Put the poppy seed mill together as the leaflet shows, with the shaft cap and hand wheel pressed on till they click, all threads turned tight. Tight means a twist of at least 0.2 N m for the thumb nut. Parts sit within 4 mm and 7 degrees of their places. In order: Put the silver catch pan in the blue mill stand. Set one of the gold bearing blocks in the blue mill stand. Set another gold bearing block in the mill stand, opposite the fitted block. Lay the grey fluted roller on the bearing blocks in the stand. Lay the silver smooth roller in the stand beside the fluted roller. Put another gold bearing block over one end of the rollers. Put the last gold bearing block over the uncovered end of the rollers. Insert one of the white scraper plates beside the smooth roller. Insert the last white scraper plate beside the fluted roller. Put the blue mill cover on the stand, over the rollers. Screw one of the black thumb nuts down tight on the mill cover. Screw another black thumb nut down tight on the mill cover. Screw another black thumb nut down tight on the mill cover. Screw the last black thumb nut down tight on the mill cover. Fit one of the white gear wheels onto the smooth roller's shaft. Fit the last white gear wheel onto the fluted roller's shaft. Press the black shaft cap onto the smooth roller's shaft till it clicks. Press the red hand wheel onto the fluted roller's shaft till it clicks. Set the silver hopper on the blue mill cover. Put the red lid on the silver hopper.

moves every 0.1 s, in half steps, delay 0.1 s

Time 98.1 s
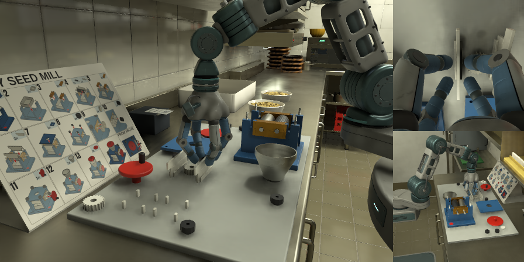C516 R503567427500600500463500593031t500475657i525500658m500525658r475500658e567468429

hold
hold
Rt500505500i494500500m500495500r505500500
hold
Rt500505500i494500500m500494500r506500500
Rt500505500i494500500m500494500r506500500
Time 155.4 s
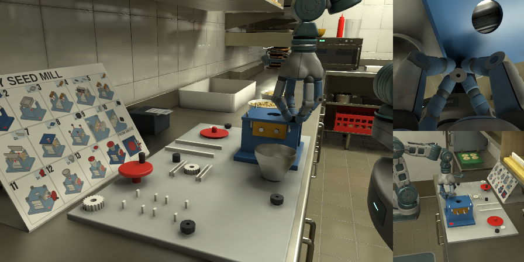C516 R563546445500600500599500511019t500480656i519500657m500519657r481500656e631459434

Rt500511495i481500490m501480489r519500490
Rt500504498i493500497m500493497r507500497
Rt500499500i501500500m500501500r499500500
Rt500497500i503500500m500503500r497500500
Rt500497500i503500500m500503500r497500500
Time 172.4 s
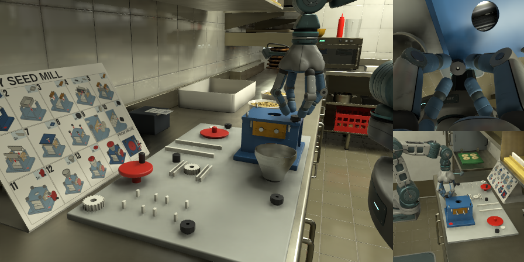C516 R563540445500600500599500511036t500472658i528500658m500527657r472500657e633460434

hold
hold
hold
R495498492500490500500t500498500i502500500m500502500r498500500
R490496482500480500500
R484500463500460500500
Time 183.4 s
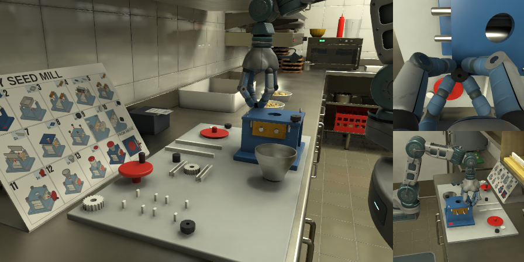C516 R545545483500600500401500485021t500482657i519500657m500522656r481500657e604461445

R498504496500618500500i476504486r525504485e497500498
R498504496498620499500i476504486r525504485
R498502496498620499500i476504486r525504484
R498504496498618499500i476504486r525504485
R497504498500618500500i476504486r525504485
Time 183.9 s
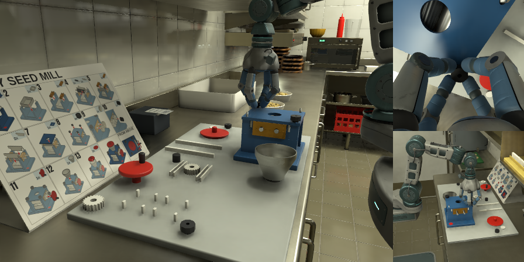C516 R545545482500600500432500574021t500482657i519500657m500522656r480500657e603460444

R497502498500618500500t500513493i476504486r525504485
R497502498500620500500i476504486r525504485
R497502498500620500500i476504486r525504485
R496502499499618502500i476504486r525504485e491500496
R497502501499618502500t500513494i476504486m499472483r525504485
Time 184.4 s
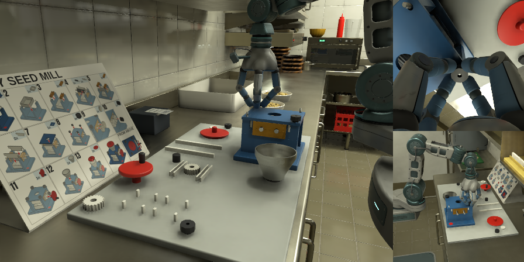C516 R545545482500600501534499594021t500482657i519500657m500522657r480500656e600459441

R497502501500618500500i476504486m499472483r525504485
R497502501500618500500i476504486r525504485
R497502501500616500500i476504486r525504485
R499502502500616500500i476504486r525504485e490500493
R499502502500592500500i476504486r525504485
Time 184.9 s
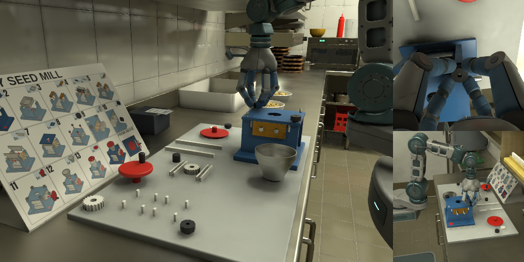C516 R544545483500600500599500514021t500482657i519500657m500522656r481500656e597459438

R499502502500546500500i476504486r525504485
Ri476504486r525504485
Ri476504486r525504485
Ri476504486r525504485
Rt500507497i487502494m500485493r513502493
Rt500499500i499500500m500501500r499500500
Rt500498500i502500500m500502500r498500500
Rt500496500i504500500m500504500r496500500
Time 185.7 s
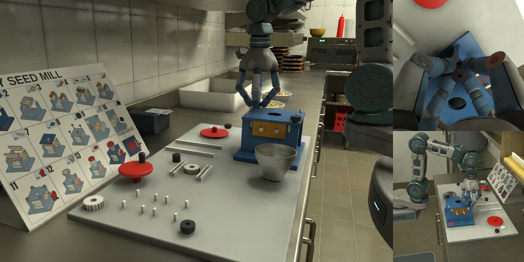C516 R544545483500600500596500472023t500481657i520500657m500524657r479500657e596459438

Rt500496500
Ri503500500
Rt500497500
Rt500497500m500499500
R501500498500474500500i501500500r499500501
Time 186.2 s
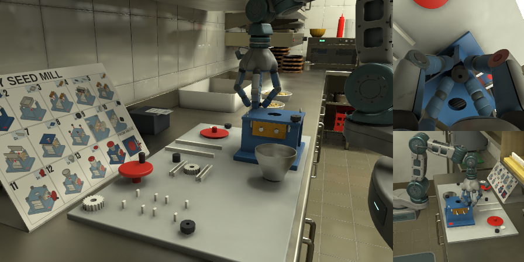C516 R544546483500600500596500473031t500476657i524500657m500527657r476500657e596459438

R501500498500428500500i501500500m500499501
R501500498500394500500i501500500r499500501
R501500498500384500500r499500500
R501500498500384500500
R501500498499382502500
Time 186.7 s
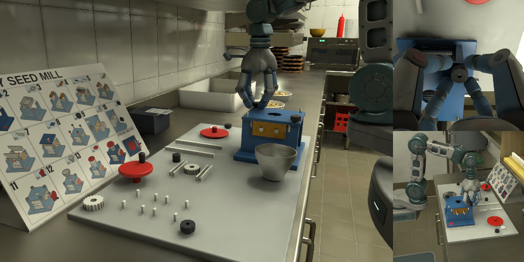C516 R544546482500600500588500548032t500474657i526500657m500526658r475500657e598459439

R503500499500382500500e515502517
R503500499500382500500
R503500499498382499500
R502498501500384500500
R502500501500384500500
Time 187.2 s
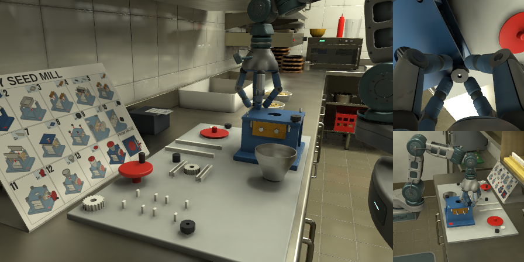C516 R545546482500600500487500599032t500474657i526500657m500526658r474500657e601460442

R502500501500382500500
R499500502500382500500
R499500502500384500500
R502500501500384500500
R502500501500382500500
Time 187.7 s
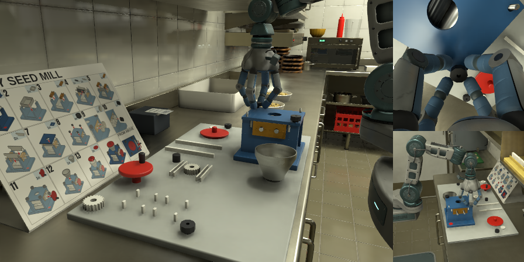C516 R545546483499600500407500535032t500474657i526500657m500526658r474500657e603460444

R499500502501382498500
R497500501501382498500
R498500499500382500500e505506510
R500500500500384500500
R502500501500384500500
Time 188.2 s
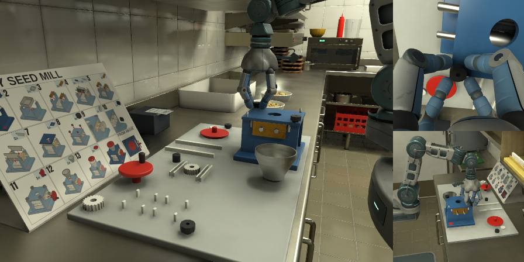C516 R545546483500600500425500434032t500474657i526500657m500526658r474500657e604461446

R498500499500382500500
R498500499500382500500
R500500500500382500500
R500500500500408500500
R500500500500456500500
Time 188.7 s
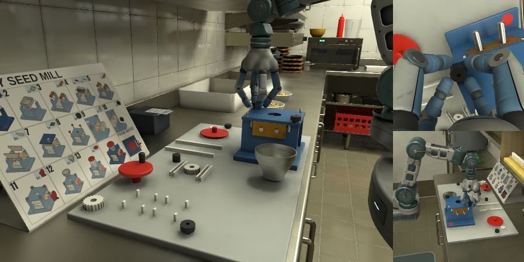C516 R545546483500600500518500402032t500474657i526500657m500526658r474500657e604462447

hold
R500500500502500501500
hold
R501500498500500500500
hold
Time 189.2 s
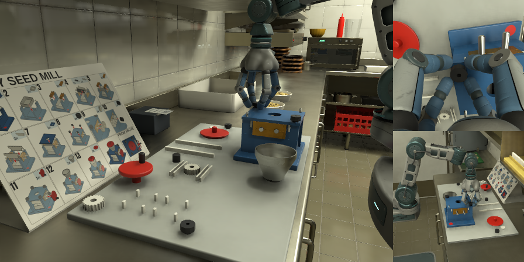C516 R545546483500600500522500403032t500474657i526500657m500526658r474500657e604462447

Rt500505500i495500500m500495500r505500500
hold
Rm500495500
Rt500505500i495500500m500495500r505500500
Rt500499500i499500500m500494500r505500500
Rt500503499i496500498m500495498r504500498
R500500500t500510495i485500493m500485492r514500493
